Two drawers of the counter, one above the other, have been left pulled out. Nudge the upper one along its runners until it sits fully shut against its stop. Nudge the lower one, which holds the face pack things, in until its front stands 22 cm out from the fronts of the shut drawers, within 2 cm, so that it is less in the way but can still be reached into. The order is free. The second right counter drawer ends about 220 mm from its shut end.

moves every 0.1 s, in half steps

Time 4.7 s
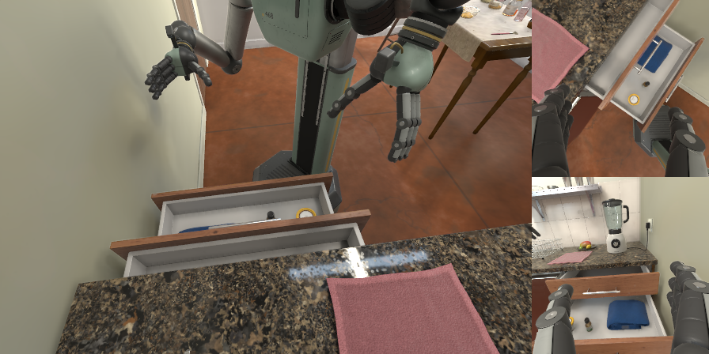C552 R439589405515507401401500485126t500425645i523574647m500574647r477574647e455635521 L544576341467590472437502578126t500576645i523426647m500426647r477426647e634515397

R500498502 L500498502
Lt500492504i500504502m500504502r500504502
Lt500462511i500514506m500514506r500514506
R501500504 L501498504t500429507i500537510m500537510r500537510
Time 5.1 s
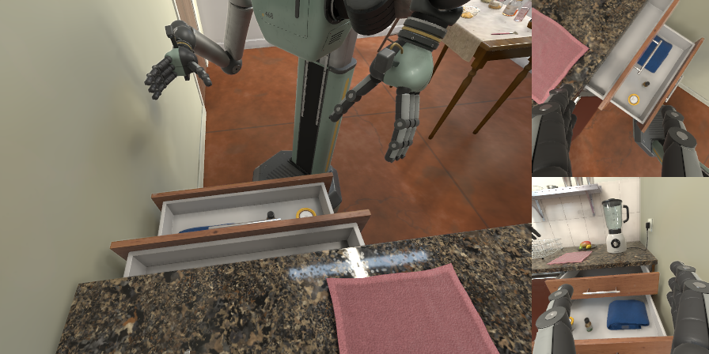C552 R439589405515507401401501485126t500425645i523574647m500574647r477574647e455635521 L544576341467590472437501578109t500560652i523433650m500433650r477433650e634515397

Lt500404490i500558507m500558507r500558507
Lt500413476i500546504m500546504r500546504
hold
R500498502
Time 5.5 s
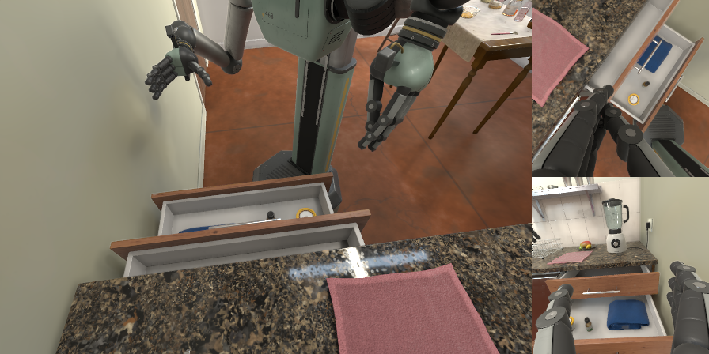C552 R439589405515507401401501485126t500425645i523574647m500574647r477574647e455635522 L544576341467590472437501578000t500481644i523483656m500470658r477483656e634515397

Li500507499m500513499r500507499
Lt500483487i500507499m500515499r500507499
Rt500507503i500496502m500496502r500496502 Lt500485488m500515500
Rt500532510i500481507m500481507r500481507 Lt500486488
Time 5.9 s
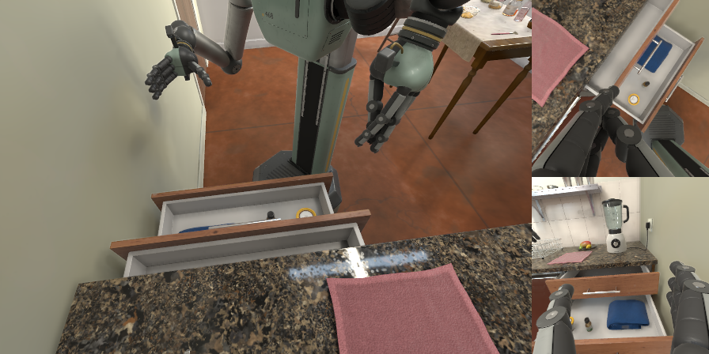C552 R439589405515507401401501485126t500425645i523573647m500573647r477573647e455635521 L544576341467590472437501578000t500478642i523489656m500467658r477489656e634515397

Rt500566508i500458510m500458510r500458510 Lt500485487m500515500
Rt500592493i500447507m500447507r500447507 Lt500485486m500514500
Rt500592475i500451502m500451502r500451502 Lm500511500
Ri500470499m500470499r500470499 Lt500484485
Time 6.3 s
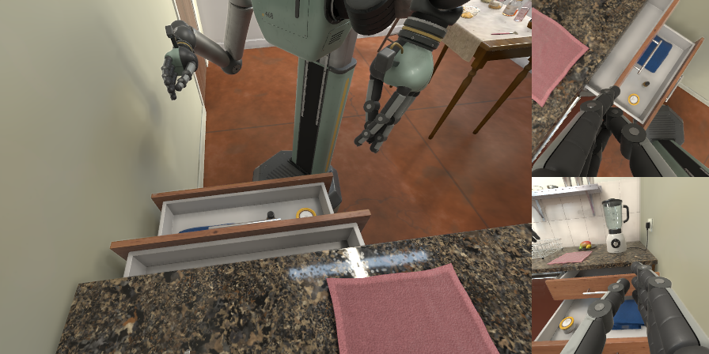C552 R439589405515507401401501485000t500513647i523519657m500523657r477519657e455635521 L544576341467590472437501578000t500479642i523491655m500467658r477491655e634515397

Rt500536479 Lt500485485m500510500
Rt500523484i500494499m500483498r500494499 Lt500485485
Rt500519486m500482499 Lt500483482m500510500
Rt500516487m500482499 L497502504t500485485m500509500
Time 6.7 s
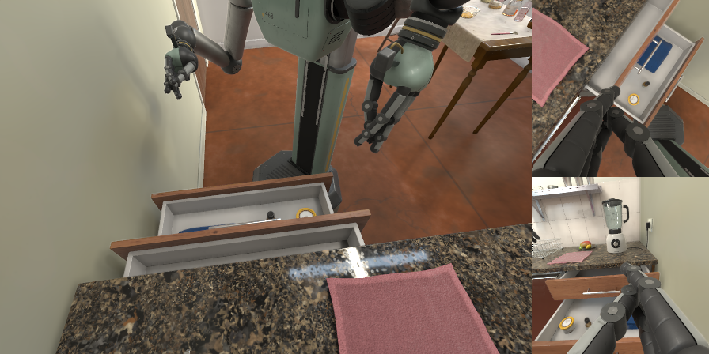C552 R439589405515507401401501485000t500521643i523510655m500532658r477510655e455635521 L544576341467590472437501578000t500479641i523491655m500466658r477491655e634515397

Rt500517486m500483499 L491510502t500488488
Rt500516486m500480498 L483524503
Rt500519483m500488499 L473540503t500488489m500508500
Rt500519483m500482499 L461560501
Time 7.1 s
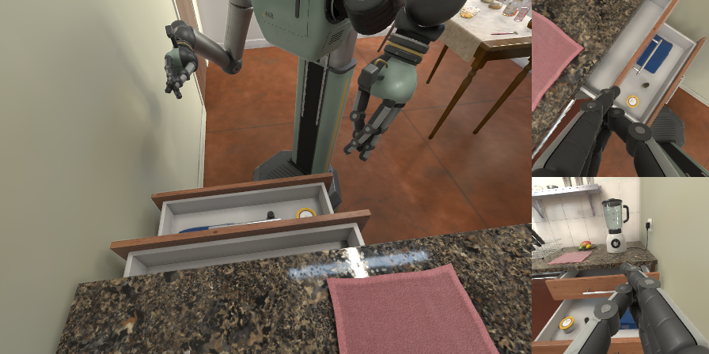C552 R439589405515507401401501485000t500517644i523509655m500530658r477509655e455635521 L540583341467590472437502578000t500480640i523491655m500466658r477491655e632516392

Rt500520482m500487499 L451574501t500489490m500507500
Rt500520480m500489499 L447584502
Rt500517483m500485499 L446588504
Rt500513486 L448590506t500490490m500506500
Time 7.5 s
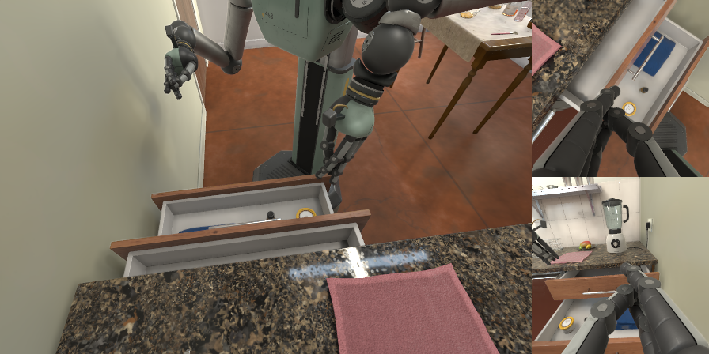C552 R439589405515507401401501485000t500520640i523509655m500532658r477509655e455635521 L528603341468591472438502578000t500480640i523491655m500466658r477491655e624524374

Rt500513485m500483499 L454592507t500489490
Rt500514485 L462592509498494502500t500490491m500506499
Rm500485499 L469590512495486505500t500489490m500506499
R501504504500500502500t500515486m500492500 L479586516493478507500t500488490m500507499
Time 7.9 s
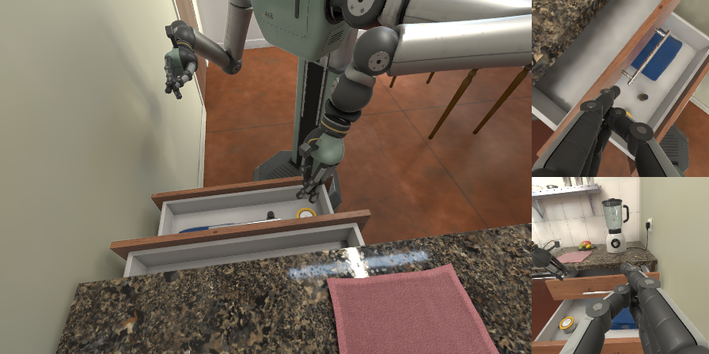C552 R439589405515507401401500485000t500517641i523509655m500530658r477509655e455635521 L520623342468589468432502574000t500482641i523491655m500467658r477491655e616546359

R499512504501500504500t500516486m500487499 L486586522491470506500t500485488m500508498
R500530502505500507500t500515487m500493500 L491586523490466508500t500488491m500508498e460620486
R498548502508498512500m500487499 L496588520490464508500t500487490m500506498e461588490
R496566501513498517500m500493500 L500582508490466508500m500509498
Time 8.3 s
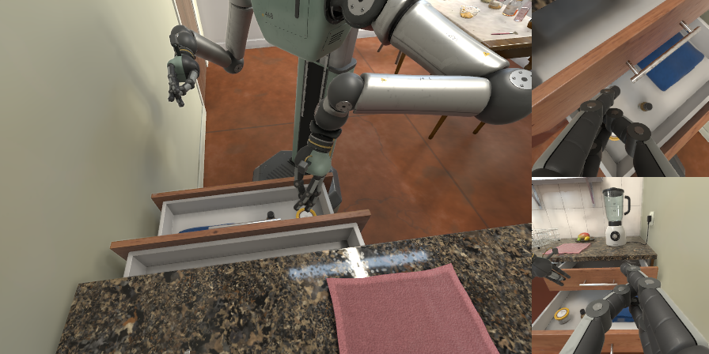C552 R439597404515512402401494484000t500517641i523509655m500530658r477509655e457635523 L518643346472585455416501555000t500476637i523491655m500467656r477491655e608570355

R496582501516498521500t500514488m500487498 L501574496490470508500t500493494m500511499
R496590501516498523500m500493499 L506556481493474505500t500492493
R496594501518498524500t500515488m500487498 L506534469493478503500t500493493m500510499
R496596501520498524500t500515489m500492498 L506516458490488498500t500492492m500510500
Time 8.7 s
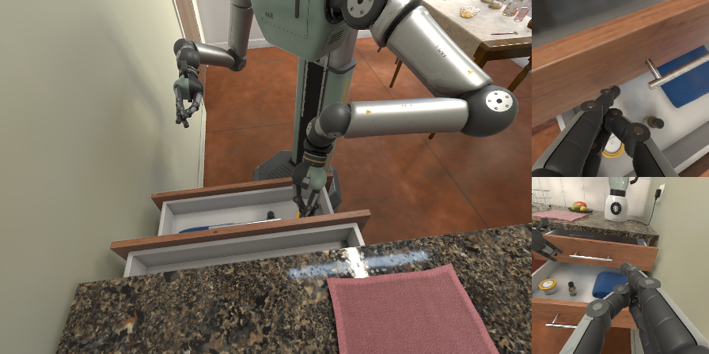C552 R438617404513527405404479481000t500516642i523509655m500530658r477509655e460635528 L519653340479581446408501539000t500476637i523491655m500468656r477491655e606579356

R496596499520498524500m500487497e521504506 L505506454486496489500t500494494
R496596499518498524500t500515488m500494498 L506502446481502482500t500493493
R496594499518498524500t500512490m500488498 L503502431476504477500t500492492i500498501m500512499
R498596500520498524500t500509492 L507504422472504474500t500491491i500497501m500509500
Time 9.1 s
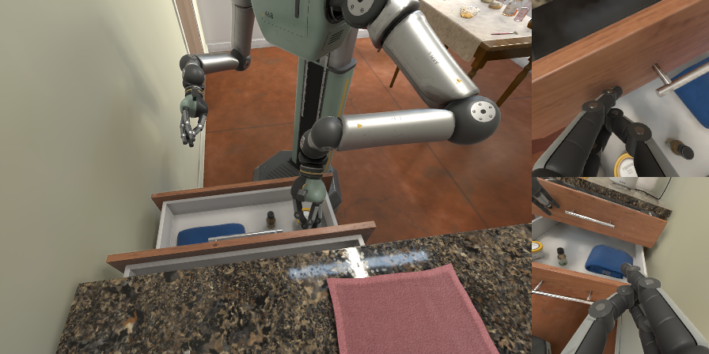C552 R437639404508542410410465476000t500522638i523509655m500531657r477509655e464636530 L521655328489575435410520539000t500477637i523493655m500468656r477491655e602585356

R496596499518498524500t500509492m500483498 L507504422472504474500t500493493i500496501m500509500
R496594499518498524500t500510490m500487499 L508504426474504475500t500492492
R498594500517500526500m500483498 L507504434476504475500t500491492i500499500m500510500
R499594496517500526500t500508492m500487500 L507504444478502479500m500509500
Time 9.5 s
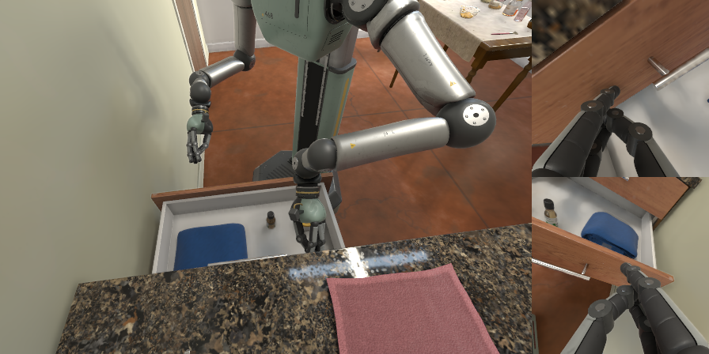C552 R436660403500554416418452470000t500522638i523509655m500530657r477509655e470637530 L523656311500563422417544535000t500477637i523491655m500468657r477491655e598584354

R500592490518498524500t500510491m500483498 L505500454483502484500t500493493m500510499
R500582482518498522500t500509491m500487500 L505500466488502488500t500491492m500510499
R500564478515500519500t500511490m500486499 L502500478491502492500t500493494
R504546480509500514500t500509491 L503500486493502495500t500492493m500510499
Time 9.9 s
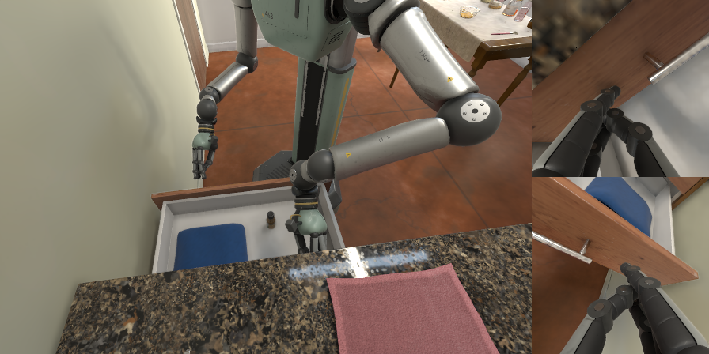C552 R436677398492563423426445462000t500521638i523509655m500531657r477509655e473638527 L524657304505556417422553532000t500477637i523491655m500468657r477491655e594579350

R503526484506500509500t500511490m500487499 L502498490495502495500t500491492
R502510492t500510491 L501498494497500495500t500491493
R500502498t500512490 Lm500510499
Rt500510491 Lt500493494m500512499
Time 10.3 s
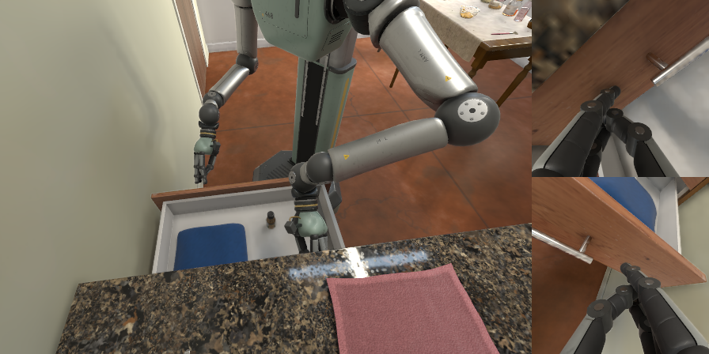C552 R436680397490564424427443461000t500521638i523509655m500530657r477509655e473638524 L524657303506554416423556531000t500477637i523491655m500469656r477491655e593578349

Rt500511491 Lt500491492m500514499
Rt500510492m500487498 Lm500517499
Rt500512491 Lt500493493m500519499
Rt500511490 Lt500492492m500521498
R500496502 Lt500490491m500524497
Rt500509491m500484498 Lt500489490m500524497
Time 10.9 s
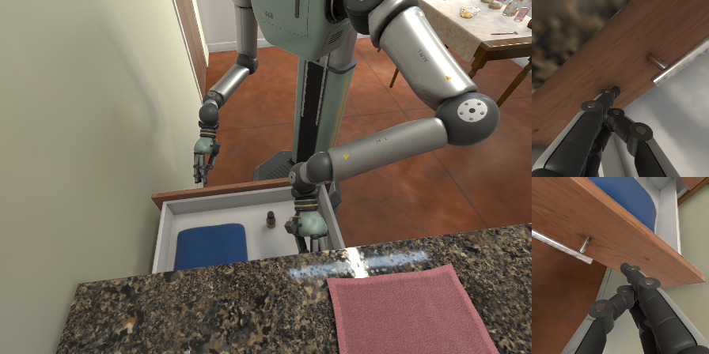C552 R436680396490564424427443461000t500522638i523509655m500531657r477509655e473638524 L524657303506554416423556530000t500478638i523491655m500470657r477491655e593578349

Rt500510491m500487499 Lt500491491m500526496
Rt500510490m500484499 Lm500528496
Rt500508492m500487500 Lt500490490m500524497
R500500498t500510491m500484499 L498496502t500488489m500510500
R502500490t500509492m500486499 L497490507m500507500
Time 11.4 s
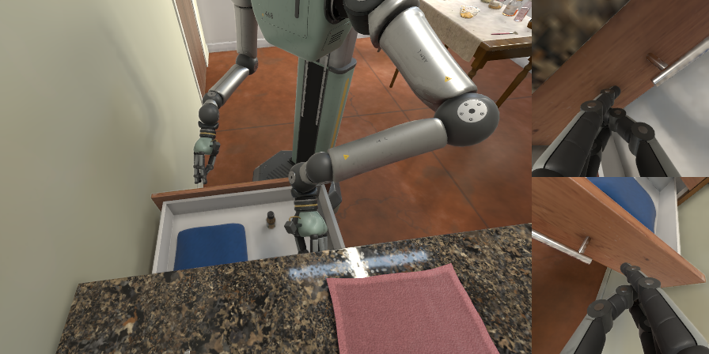C552 R436680396490564424427443461000t500521638i523509655m500531657r477509655e473638524 L524657303506554416423556530000t500480638i523491655m500471657r477491655e593578349

R503498482t500511491m500487499 L495484513m500505500
R505496476t500510492 L495476524t500490491m500506500e504528511
R505496474t500511490 L496472532t500489491e510548522
R503498474t500510492m500487498 L496470532t500491492m500508500e519564536
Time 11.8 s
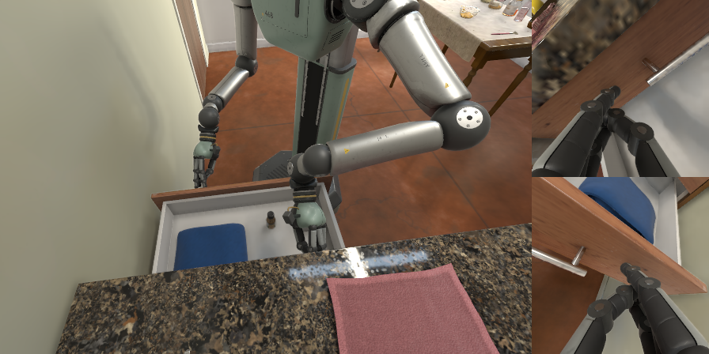C552 R437679391490564424427443461000t500521638i523509655m500531657r477509655e473638520 L523653307505554416423556531000t500478637i523491655m500465658r477491655e595584352

R503500474t500511491 L497470536t500490491e527574548
R503498474t500510492 L497466538498500500500t500491492e524570554
R505498476498500502500t500508493m500485498 L499462538t500490491m500509499e520564553
R506498469t500509492m500487499 L497462538t500491493e514558552
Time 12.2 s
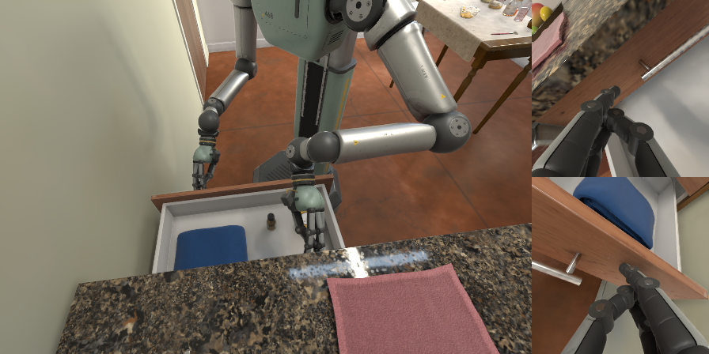C552 R437680385490564424427443462000t500522638i523507655m500530657r477509655e472639515 L522645316505554416423556532000t500478637i523491655m500466658r477491655e600599364

R508498459t500508492m500483498 L497464536t500490492m500509499e504558552
R510498449498498500500t500510491m500487499 L495466534t500492493m500510499e480582570
R511500441496498499500m500483498 L494470529t500491493e452604590
R511500435496500501500t500508492i500502501m500487500 L497478524t500492494m500510499e435598591
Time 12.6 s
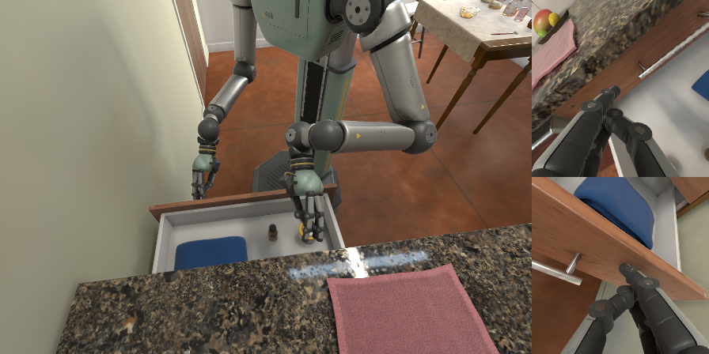C552 R439680376490563423428442462000t500522637i523507655m500530657r477509655e471639506 L521640322505554416423556532000t500476636i523491655m500467657r477491655e597617380

R512498429496500501500i500502501m500483499 L501486515t500493495m500511499e446568569
R512498427496500501500t500509491i500503501m500487500 L503494507t500491493m500510499e472530531
R512498427t500511490i500504501m500487499 Lt500493494m500510499e491506506
R512498429496500501500t500511491i500504501 Lt500492493m500511498
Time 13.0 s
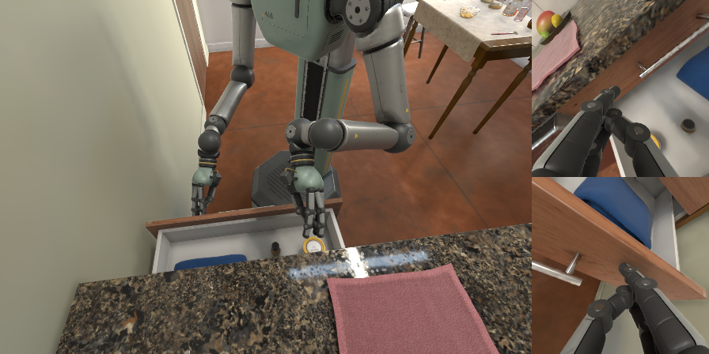C552 R441680361490561421428441464000t500521638i523507655m500532658r477509655e470637493 L521638323505554416423556532000t500475637i523491655m500467656r477491655e590626389

R510498437i500505501m500486498 Lt500494495m500513498
R508496449 Lm500511499
R505496464498500500500t500509493i500505501 Lt500493494
R504496478t500510493m500485497 Lt500494495
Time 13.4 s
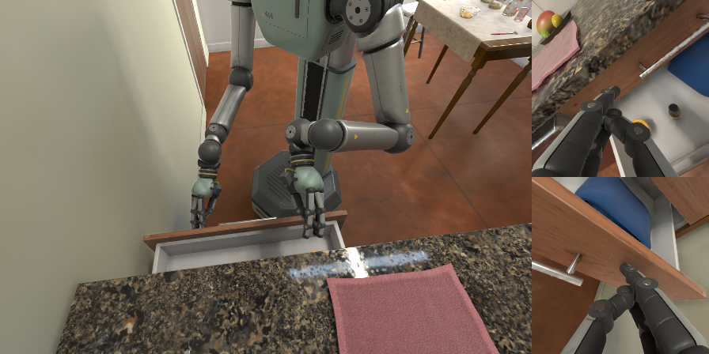C552 R442680349490559420428440465000t500522637i523508655m500531657r477509655e470634483 L521638323505554416423556531000t500475636i523491655m500467656r477491655e590626389

R502496488t500508494m500487498 Lt500494494
R501498496t500509492m500483497 Lt500495495m500511500
Rt500508493i500505501m500484498
Rt500509492m500488500
Rt500507493
Lt500493494
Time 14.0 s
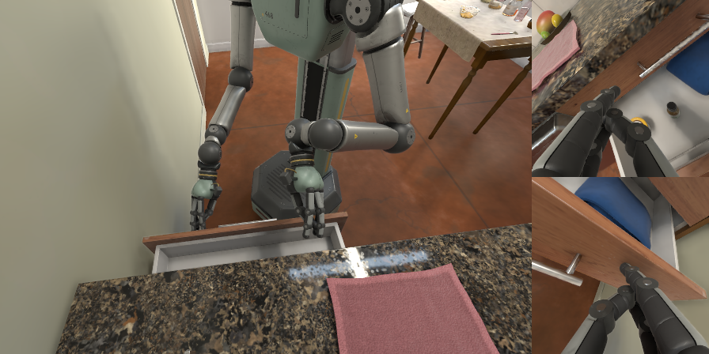C552 R443680348490559420428440465000t500523637i523508655m500532657r477509655e470633482 L521638323505554416423556531000t500476637i523491655m500467656r477491655e590626389

Rt500509491i500506501
Rt500509492m500485498 L501496504t500490491m500510499e493508507
Rt500507493 Lt500493494m500512498
Rt500508493m500487499 Lt500492494m500511499
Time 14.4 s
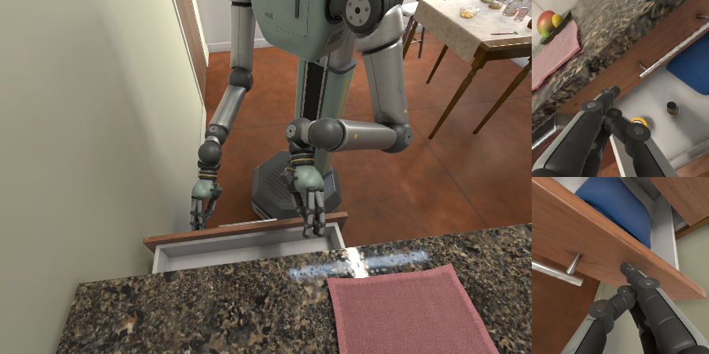C552 R443680348490559420428440465000t500523637i523509655m500531657r477509655e470633482 L521638324505554416423556531000t500475636i523491655m500467656r477491655e589627390

Rt500509493m500485498
Rm500488499 L500498502t500492494
R500496502t500508494m500487498 Lm500511499
R498492508t500509492m500484498 Lt500495495
R499484516m500487499 Lt500495495
R496474532t500507493i500502501
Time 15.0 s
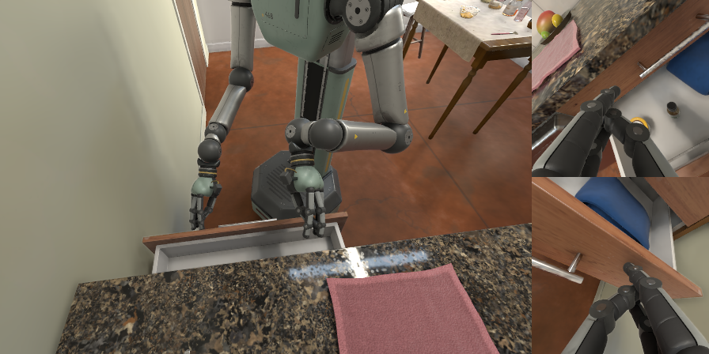C552 R443679349490559420428440465000t500524637i523513656m500531656r477509655e470634483 L521638323505554416423556531000t500475636i523491655m500467656r477491655e589627390

R493460546i500497500m500487500
R493450558t500508492i500495499m500483498
R492444564t500507494i500497499m500487499 Lm500511500
R492446560m500485498
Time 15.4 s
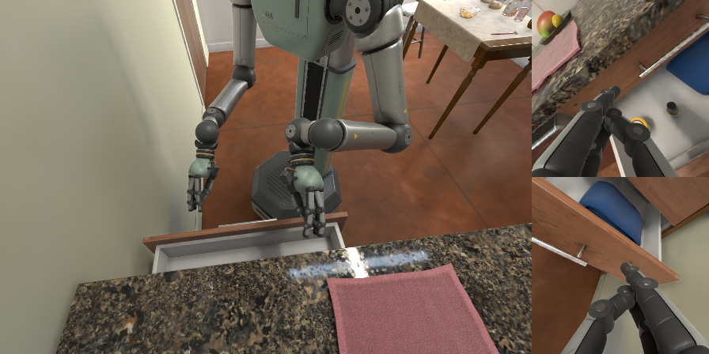C552 R441667362489559420428440465000t500523637i523510656m500531657r477509655e471637494 L521638324505554416423556531000t500475636i523491655m500466656r477491655e589627390

R492456551t500509492i500499500m500484498 Lt500495494
R495468536t500509493i500499500m500487498
R498482522t500507494m500487499 Lt500494495
R500490510m500488499 Lt500494495
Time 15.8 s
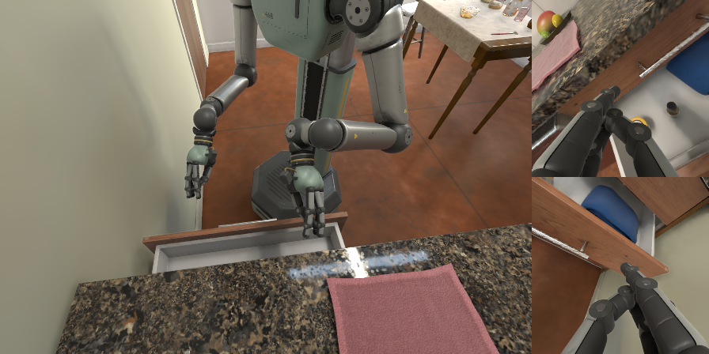C552 R440661368490559420428440465000t500524637i523509656m500532656r477509655e473638500 L521638324505554416423556531000t500476636i523491655m500467656r477491655e589627390

Rt500509492 Lt500492493
Lt500492494
Rt500507494 Lt500490492
Rm500483498 Lt500492494m500511499
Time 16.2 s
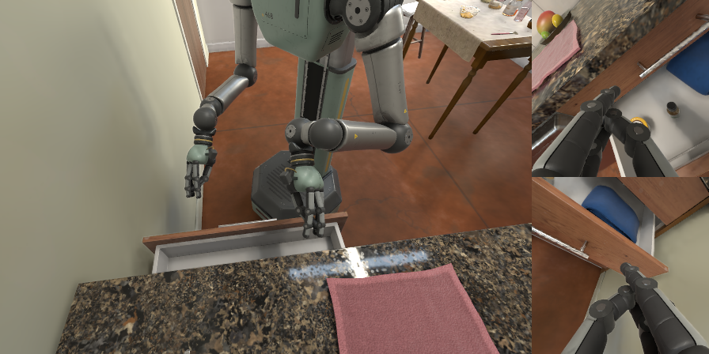C552 R440661369490559420428440465000t500524637i523509656m500532656r477509655e473638500 L521638324505554416423556531000t500475636i523491655m500467656r477491655e589627390

Rt500508493m500486499 Lt500493494m500511499
Rt500507495m500487499 Lt500491492m500513498
Lt500494495m500512498
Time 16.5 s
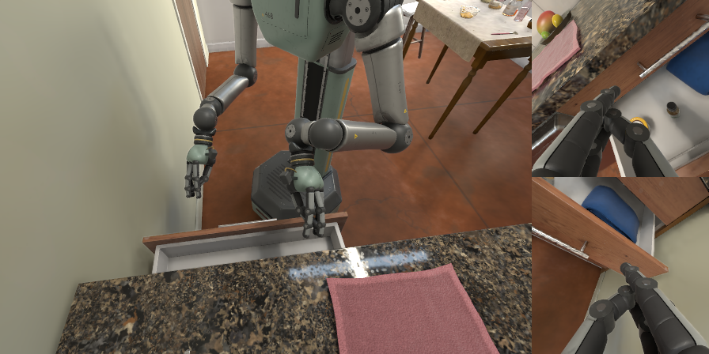C552 R440661369490559420428440465000t500524637i523509656m500532656r477509655e473638500 L521638324505554416423556531000t500475636i523491655m500467656r477491655e589627390

Rt500509493m500487498 Lm500511499
Rm500483497
Rt500506494m500486499 Lt500494495
Rt500506493m500487500
Rt500508492 Lt500494494
Rt500506494m500482498 Lm500512500
Rm500486499
Rt500507494m500484498 Lm500512500
Rt500508493m500487498
Rt500509493 Lm500514499
Rt500508494m500488499 Lt500494495m500512499
Rt500508493
Lt500493494m500511499
Rt500510491 Lt500495495
Rt500507493 Lt500493494
Rt500508493 Lt500495496m500511499
hold
Rt500509492
Rt500507495m500486498 Lt500494495
Lt500495495
Rt500507494
Rt500506495
Rt500507493m500486499
Rt500505495
Rm500486500
Rt500505495
Lm500511499
Rt500507494m500486499
Rt500508493 Lt500494496
Rt500509493m500484497
Rt500507495m500486498
Rt500507494m500484497 Lt500494494
Rt500508493m500487499 Lt500495495m500511500
Rt500506494 Lt500495495
hold
hold
Rt500506495 Lm500513499
Rt500508493 Lm500513498
Rt500507494
Rt500507495 Lm500510499
Rt500506495 Lm500510499
Rt500508494 Lm500511500
Lm500511500
Rt500506495 Lm500511500
Rt500507493
Rt500505494 Lm500511499
hold
Rt500506495
hold
Rt500508493
Rt500508494
Rt500510492 Lm500511499
Rt500508494 Lt500494496
hold
Rt500509492m500486498
Rt500506495
Rt500507495 Lt500495495
Rt500506495
Rm500486499
Rt500506494
hold
Rt500506494m500486500
hold
hold
Rm500485499 Lt500495496
hold
Rm500483497 Lm500511499
Rt500507494m500486498
Rm500486498
Lt500495495
Rt500507493m500486499 Lm500511500
Rt500505495
Rt500507493m500486500
Rt500507494 Lm500511499
Rt500507494m500486499 Lm500513498
Rt500508494m500483498
Rt500506495m500485498 Lm500510499
Lm500510500
Rt500508493m500487498
Rt500506495
hold
Rt500507494 Lm500511499
Rm500487499
Rm500487500
Lt500494496
Lm500511499
Rm500485499 Lt500492494
Rt500508493m500482498 Lt500491492
Rt500506495m500485498 Lt500494495
Rt500507494 Lm500512498
Rt500506495 Lt500494496
hold
Lm500512499
Lt500495495
Lm500512500
Rm500486499
Lt500495495
Rt500505494m500486500
hold
Rt500506495m500486499
hold
Rt500507495m500484498
Rm500486498 Lm500512499
Rt500508493m500484497
Rt500506495m500487499 Lt500495496
Rt500506494
hold
Lt500494496
Rt500506495 Lt500494495m500512499
Rm500483497
Rt500508494m500486498
hold
Rt500507495 Lt500495494m500512500
Rt500506495m500487499 Lt500495495
Rt500507493
Rm500487500 Lm500512499
Rt500507494
Rm500486499
Rm500482498
Rt500507494m500485498
Rt500509492 Lm500512499
Rt500506495
Rt500507495
Rt500506495 Lt500494496
Rt500506496 Lm500512498
Rt500507494
Rt500505495m500486499 Lm500512499
Lt500495495
hold
hold
Lt500495495m500513500
hold
Lm500512500
Rt500506496m500486498
Lm500512499
hold
Rt500506494m500487499
Rt500505495
Rt500505495 Lm500512499
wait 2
Lt500494496
hold
Lm500512498
Rm500486499 Lm500512499
Lt500495495
done
